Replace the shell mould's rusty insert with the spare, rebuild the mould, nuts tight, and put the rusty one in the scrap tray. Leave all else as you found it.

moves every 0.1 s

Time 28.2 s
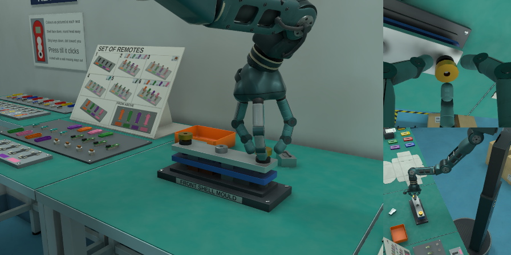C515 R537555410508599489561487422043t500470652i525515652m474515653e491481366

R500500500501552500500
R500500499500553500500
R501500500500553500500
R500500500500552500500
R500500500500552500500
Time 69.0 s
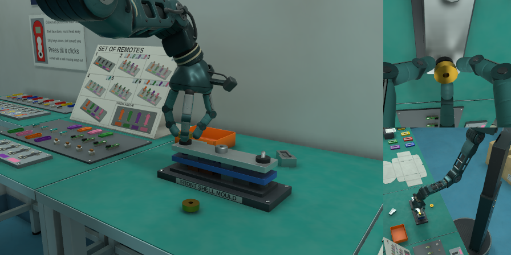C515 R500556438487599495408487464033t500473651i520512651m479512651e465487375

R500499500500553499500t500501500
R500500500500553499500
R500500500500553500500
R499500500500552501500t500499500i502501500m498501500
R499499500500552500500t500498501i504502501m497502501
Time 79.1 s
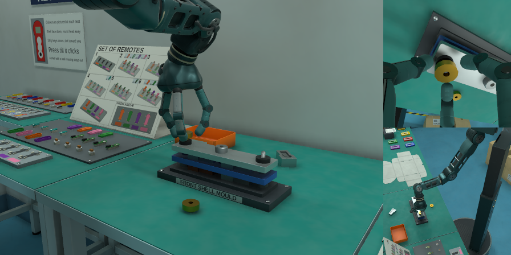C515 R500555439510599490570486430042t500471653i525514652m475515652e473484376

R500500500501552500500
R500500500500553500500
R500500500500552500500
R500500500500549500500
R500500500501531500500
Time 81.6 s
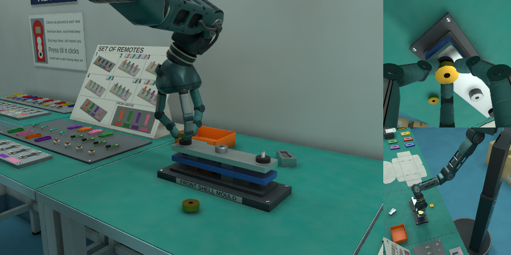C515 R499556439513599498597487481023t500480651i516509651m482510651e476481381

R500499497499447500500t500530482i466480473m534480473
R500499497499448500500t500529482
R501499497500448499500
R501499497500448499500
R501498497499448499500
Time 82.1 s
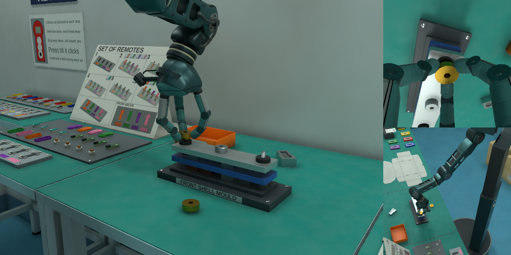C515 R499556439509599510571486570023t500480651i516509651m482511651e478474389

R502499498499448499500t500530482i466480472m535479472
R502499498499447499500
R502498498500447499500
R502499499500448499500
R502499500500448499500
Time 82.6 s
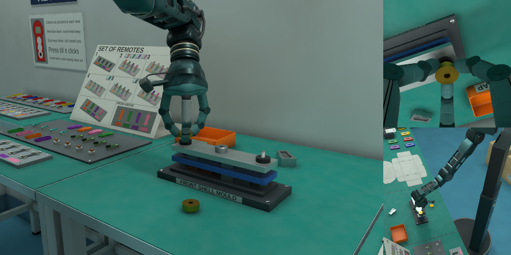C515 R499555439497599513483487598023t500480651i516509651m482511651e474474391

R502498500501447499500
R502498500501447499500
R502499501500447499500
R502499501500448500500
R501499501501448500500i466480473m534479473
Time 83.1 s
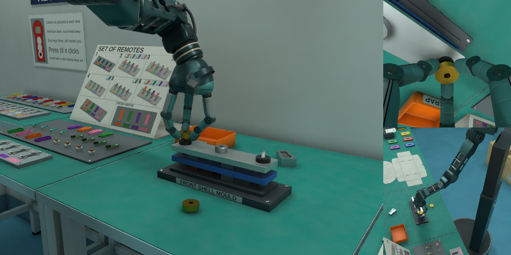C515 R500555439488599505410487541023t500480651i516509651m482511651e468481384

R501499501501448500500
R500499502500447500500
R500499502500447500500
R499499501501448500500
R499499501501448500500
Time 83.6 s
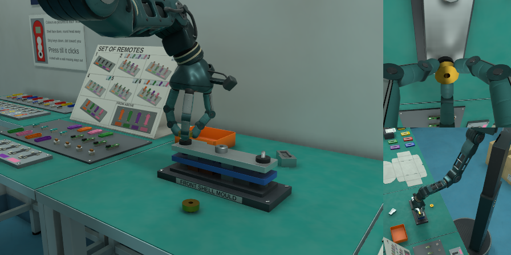C515 R500555439488599494411487457023t500480651i516509651m482511651e465487374

R499499501501451500500
R499499501501469500500t500529483m534479473
Rm534479473
R499499500500498500500m534479473
Ri467481474m534479473
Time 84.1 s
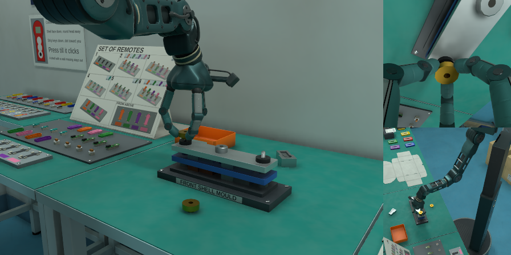C515 R500555439493599490440488421023t500480651i516509651m482511651e466488371

Rm534479473
Rt500523488i473485482m527483481
Rt500508496i490494495m510494495
R499499500499502500500t500499500i500500501m500500501
R499499500499504500500t500499500i501500500m499500500
R499499500500509501500t500499500i501501500m499501500
R499500499500525501500t500499499i501501499m498501499
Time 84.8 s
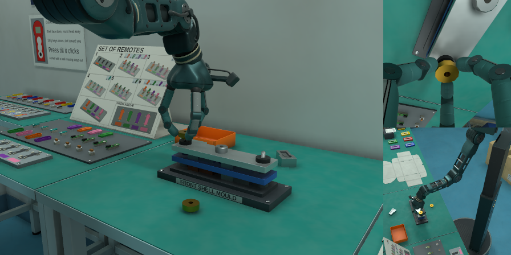C515 R500555439492599491436488425029t500477652i519511652m480512652e466488371

R500500499499542500500t500495500i505503499m496503500
R500500499499551500500t500493500i506503499
R500500499500553500500t500494501i506503501m496502501
R500500499500553500500t500497501i503502501
R501500499500553500500
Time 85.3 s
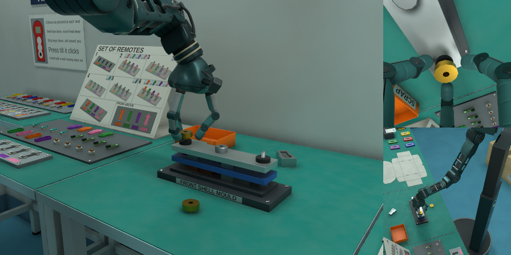C515 R499555439487599502402487511042t500470652i525515652m475514652e466485378

R501500499500553500500
R500500500499553500500
R499500500499553500500
R500500500500552500500
R500500499500552500500
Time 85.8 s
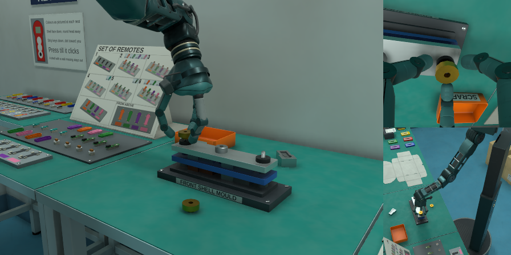C515 R499555439494599512454487588042t500470652i526515652m475514652e470478388

R500499500500553500500
R499499500500553500500
R500499500500553500500
R500500500500552501500
R500499500500552501500
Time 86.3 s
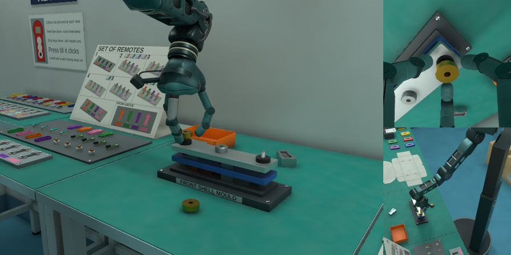C515 R499555439506599512547487587042t500470652i526515652m475514652e476473392

R500500500500553500500
R500500500500553500500
R500500500500553500500
R500500501501552500500
R500500500501552500500
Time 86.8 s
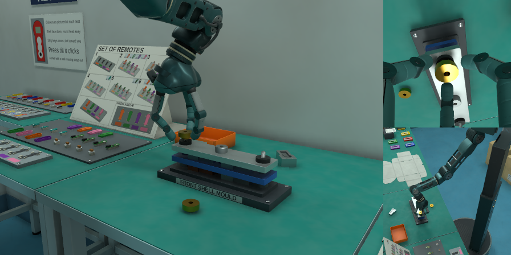C515 R499555439514599501599486510042t500470652i526515652m475514652e477477386

R500500500500552501500
R500500500500552501500
R500500500500553500500
R500500500500553500500
R500500500501552500500
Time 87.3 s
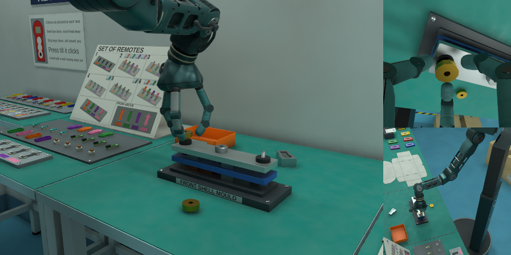C515 R499555439508599490563487424042t500470652i526515652m475514652e473484376

R501500500501552499500
R501500500500553500500
R500500500500553500500
R500500500500549500500
R500500500501531500500
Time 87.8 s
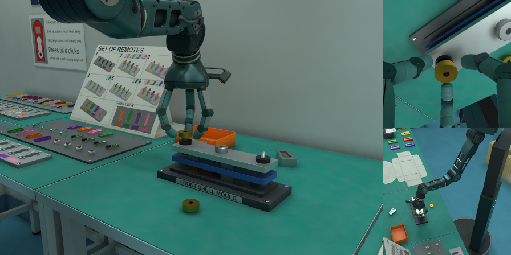C515 R500555439497599487478487403042t500470652i526515652m475514652e468488371

R499500500
hold
hold
R500500500500499500500t500503500i498499500m502499500
R500500500499498500500t500505500i496498500m503498500
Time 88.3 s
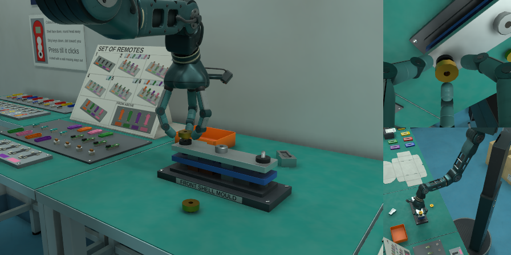C515 R500555439497599488475487404040t500471652i525514652m476514652e467488371

R500500500499497500500t500505500
R500500500500497500500t500505500i496498500m504498500
R500500500500496500500t500505500i496498500m503498500
R500500500500492500500i496498500m503498500
R499500499500476500500t500507497i491495496m508495496
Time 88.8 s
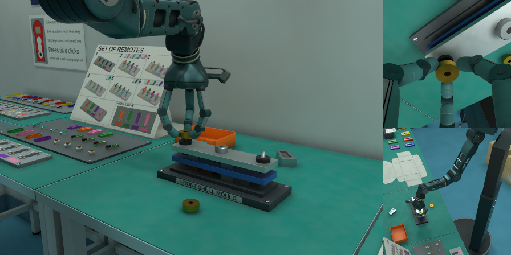C515 R500555439498599487483487402029t500478653i520511652m479512652e467488371

R499500499500458500500t500519490i477487486m523487486
R499500499500449500500t500525486i472484480m528484481
R499499499500447500500
R499499499500447500500t500526485i471483479m529483480
R499499499500448500500t500530482i467481475m532481476
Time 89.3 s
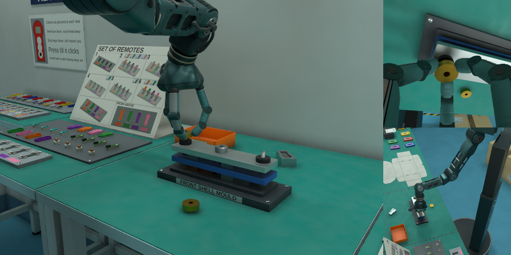C515 R500555439510599491571487431024t500479651i517510651m483510650e472485375

R499499499499448500500t500531480i466480472m534480473
R499498499499447500500i466480472
R499498499499447500500i466480472
R499498498500448500500t500533479i464478469m536479470
R500498498500448500500t500534478i463478467m537478468
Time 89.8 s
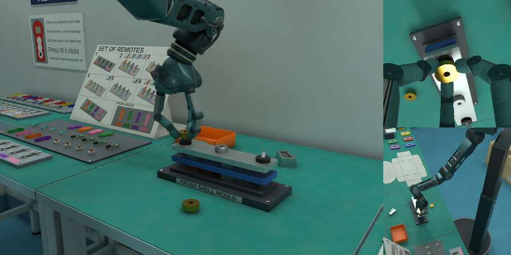C515 R500555439513599503597487519023t500479651i517510651m483510650e477478384

R500498498499448499500t500534477i462477466m537478467
R500498498499447499500i462477466m537478468
R500498498500448500500
R500498498500448500500i463477467m537478468
R500498498500447499500i463477466
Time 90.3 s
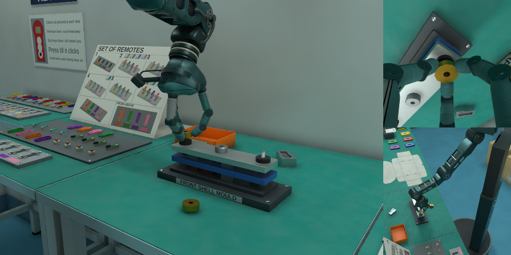C515 R499555439504599512539487591023t500480651i517510651m483510650e477472392

R501498498500447499500i463477466m537478467
R501498498500447499500i463477466m537477467
R501499499501448499500t500535476i463477466m537477467
R501500499501448499500i462477466m538477466
R501501500501447499500t500536475i462476465m538477465
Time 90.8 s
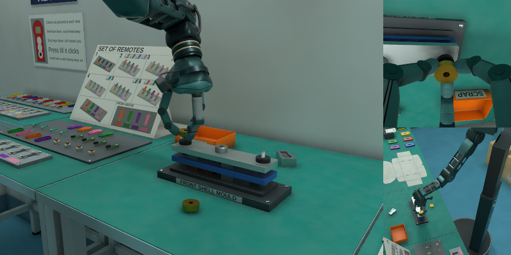C515 R499554439493599512456487589023t500479651i516510650m483510650e471477389

R501501500500447499500i462476465m538476465
R501500500501447499500i462476465m538476465
R501500500501447499500i462476465m538476465
R501499500501447499500i462476465m538476465
R501499500501447499500i463476466m538476466
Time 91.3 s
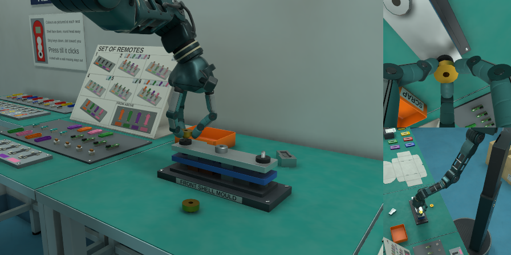C515 R499555439487599501402487513023t500479651i516509650m483510650e466484380

R500499501501447500500i463476466m538476466
R500499501501448500500i463476466m538476466
R500498501502448500500i463476466m538476466
R500498501502451500500i463476466m538476466
R500498501502469500500i463476466m537476466
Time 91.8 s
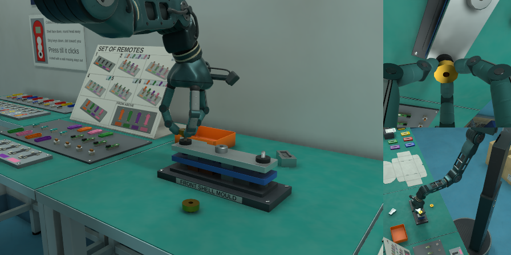C515 R500554439492599489437486424023t500479651i516509650m483510650e466488372

R500498501502488500500i463476466m537476466
Ri463476466m537476466
Ri463475466m537476466
Ri463475466m537475466
Ri463475466m537475466
Ri463475466m537475466
Ri463475466m537475466
Ri463475466m537475466
Ri464475466m537475466
Ri464475466m537475466
Ri464475466m537475466
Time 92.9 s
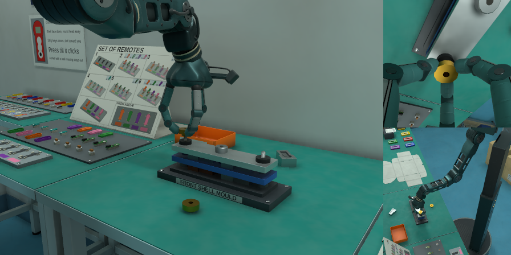C515 R500554439492599490440488421023t500479651i516509650m483510650e466488371

R499493500i464475466m537475466
R497482499i464475466m537475466
R486484494i464475466m537475466
R469499487i464475466m537475466
R457514482499500500500i464475466m537475466
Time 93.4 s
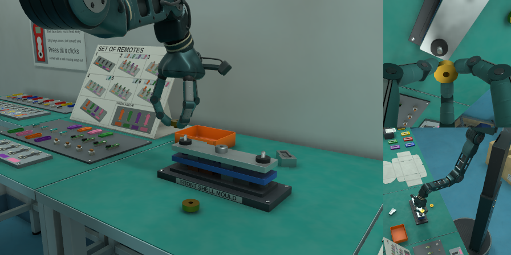C515 R493549437493599490440488421023t500479651i516509650m483510650e462491367

R455522481i464475466m537475466
R459528482i464475466m537475466
R462532484t500536474i464475466m536475466
R465535486i464475467m536475466
R470536488t500537474i464474467m536475466
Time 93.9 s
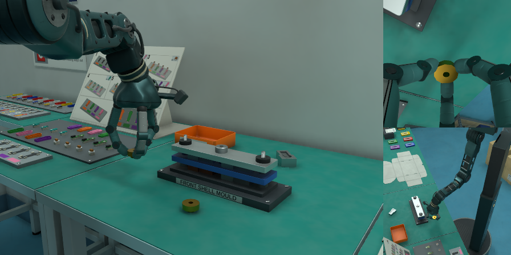C515 R471565428493599490440487421023t500479651i516509650m483510650e453495356

R479534491t500538473i463474466m537474466
R490528495i463474465m537474465
R497519499t500537473i463474465m537474465
Ri464474466m537474466
R500503500i463474465m537474465
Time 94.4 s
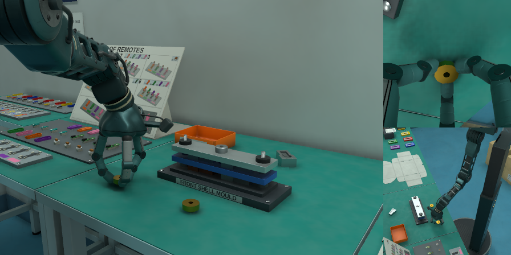C515 R466577426493599490440487421023t500480650i517510650m483510650e452494356

Ri463474465m537474465
Ri463474465m538474465
Rt500521489i478484486m522484486
Rt500500501i499500500m501500500
Rt500499500i501500500m499500500
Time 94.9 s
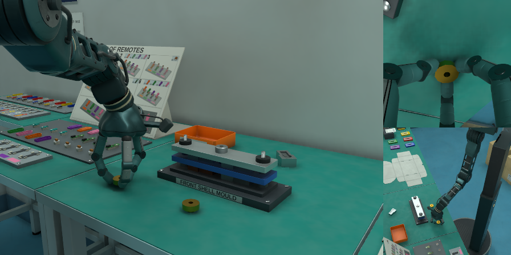C515 R465577425493599490440488421026t500479650i518511651m481511651e452495356

Rt500498500
Rt500497500i500500499m500500499
Rt500496501i500500499m500500499
Rt500491502i505503500m496503500
Rt500487504i507504501m494503501
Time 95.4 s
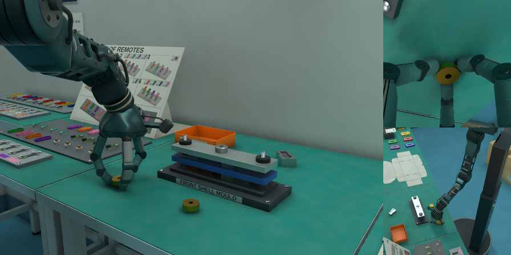C515 R466577425493599490440488421032t500479649i522513651m478513651e452495356

Rt500485504m493504501
Rt500484505m496502501
Rt500483505i501501501m499501501
Rt500483505
R501499500501500499500t500482505
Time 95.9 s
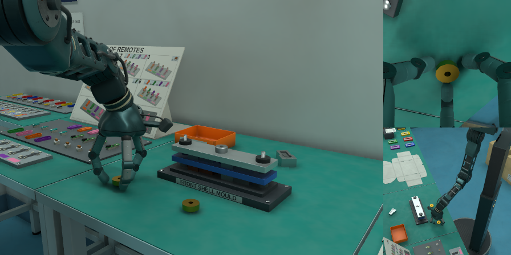C515 R465576426493599491440489421044t500471651i527515652m473516653e452495356

R501492500504500497500t500482505
R500486499506500496500t500487503
R500483499506500495500t500503500
R499486498505500496500t500511498
Rt500512498
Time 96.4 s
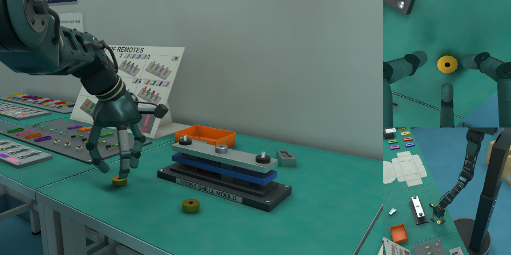C515 R465570425500600500440501420049t500464654i527515652m473515653e451496348

hold
Rt500503499
hold
hold
hold
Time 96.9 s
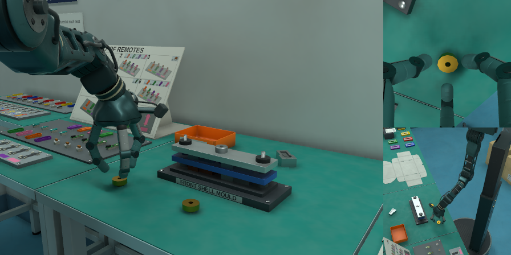C515 R465570425500600500440500420045t500469653i527515652m473515653e451496347

R500500499
hold
hold
Rt500498501i502501501m498501501
Rt500485504i513508504m487508504
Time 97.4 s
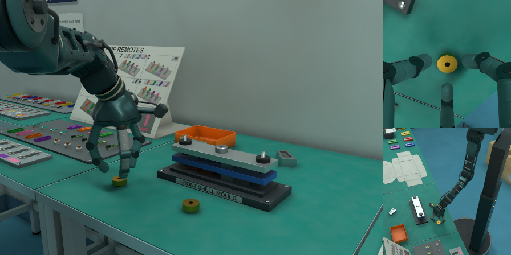C515 R465570425500600500440500420048t500468653i528516653m472516653e451496347

Rt500468504i530517504m470517504
Rt500458501i540523500m461523500
Rt500464497i534520496m466519496
Rt500477495
hold
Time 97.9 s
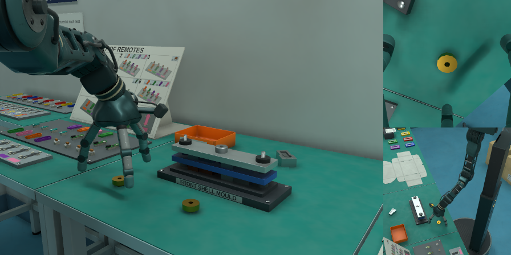C515 R465570425500600500440500420148t500418653i572541653m429541653e451496347

hold
hold
hold
R506489502500506500500t500510501i496498500m503498500
R512476505500513500500t500514501i491495500m508495500
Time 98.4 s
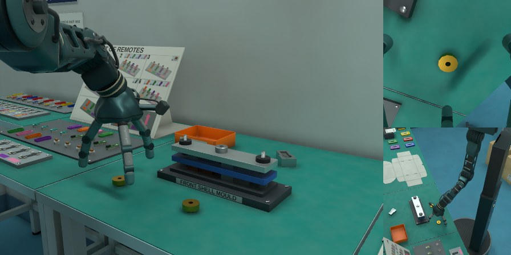C515 R467567426500600500435500424145t500421653i571541653m429541653e451496348

R518465508500520500500t500512500i490494500m509495500
R522461509500525500500t500507499i491495499m509495499
R528466512500531500500t500504499i491495499m509495499
R532476513499535500500t500504500i491495500m509495500
R534487515499538500500t500505500i490494500m510494500
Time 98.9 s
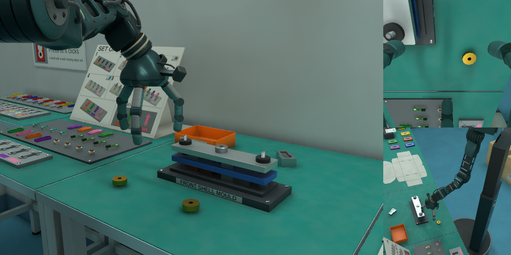C515 R479551431500600501407500462116t500433652i557533652m443533652e453494358

R535496515500539500500t500506500i489494500m510494500
R535503514500538499500t500507500i490494500m510494500
R533506513499537499500t500508500i490494500m510494500
R527506511499531500500t500508500i489494498m510494499
R520505509500523500500t500508500i490494494m510494495
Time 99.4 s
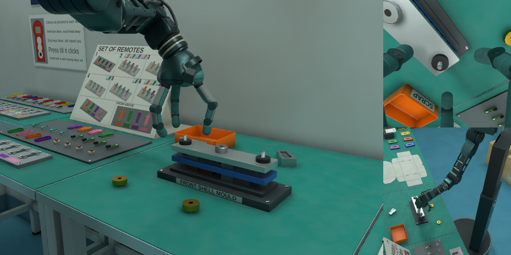C515 R497552438500600500404500529085t500443653i541524652m458524652e462485380

R511504504500512499500t500508500i490494489m510494490
Rt500509500i489494486m511494485
Rt500512495i491495490m510494489
R499499500t500512491i497498495m504498494
Rt500511487i498499498m503498498
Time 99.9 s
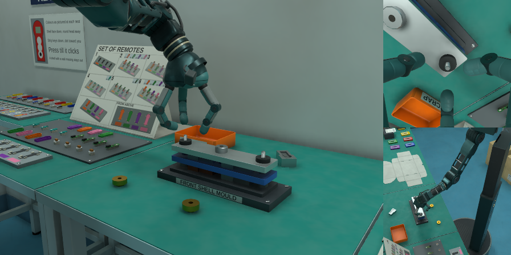C515 R500553439501600500408501539050t500462646i527515637m473515637e464482384

Rt500511488
R500500501t500509497i495497498m505497498
R500500501t500510500i484491491m516491491
R500500501t500496502i500500501m500500501
Rt500498496i504502502m496502502
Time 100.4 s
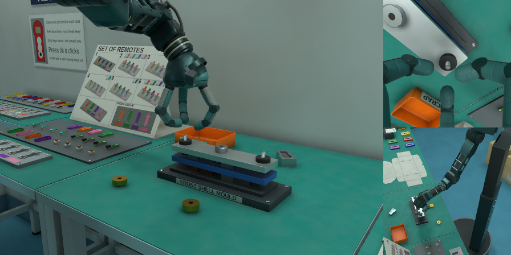C515 R500553439501600500408501539032t500471640i519511634m481511634e464482384

Rt500500495i506503503m494503503
R500500500t500503497i503502501m497502501
R500505500t500501500i502501501m498501501
R500513500
R499518500
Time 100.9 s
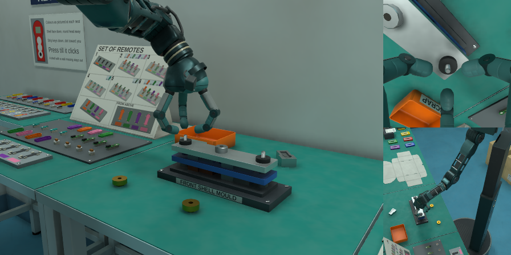C515 R500557439501600500408501539040t500471637i525514636m476514637e465481385

R499519500
R500516500
R500511500
R500507499
hold
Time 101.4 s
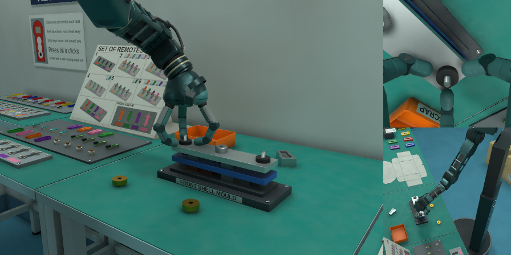C515 R500563439501600500408501539040t500471636i525514636m476514636e465479388

hold
R500502499500500501500t500503500i498499500m502499500
Rt500509500i493496500m507496500
Rt500512500i490494500m510494500
Rt500501500i498499500m502499500
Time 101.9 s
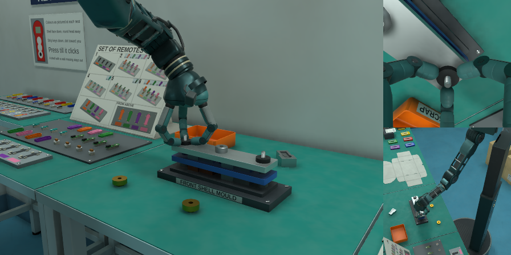C515 R500563439500600500408500539024t500481636i518511636m482510636e466479388

Rt500501498i495497497m505497497
Rt500505496i491495493m509495493
Rt500509495i487492491m513492491
hold
Rt500510495i487492492m513493492
hold
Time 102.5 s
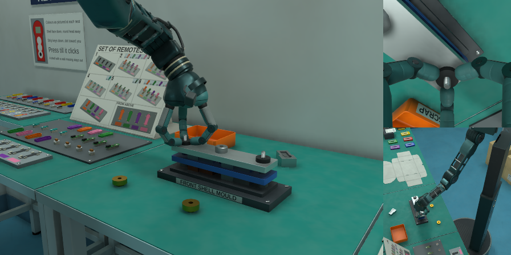C515 R499563439500600500408500539022t500480635i517510635m484510635e466479388

hold
R500495500i487492491
R500490500
R500487500
R500486499
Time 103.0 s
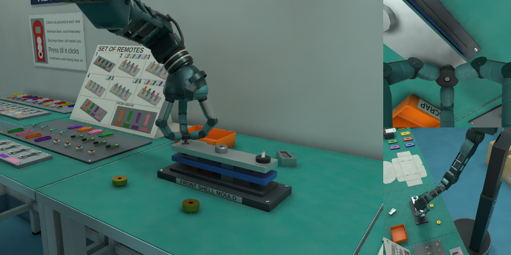C515 R500559439500600500408500539022t500481635i517510635m484509635e465481386

R498483498500499500500
R495483493500497500500
R486496481500491500500
R477511469500485500500
R472520462500483500500
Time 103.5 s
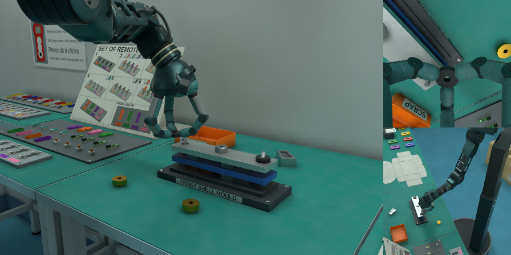C515 R492557430500600500403500524022t500481635i517510635m484509635e460488373

R471522462500483500500
R472523463500482500500
R472524464500482500500
R472524463500483500500
R473524464500483500500
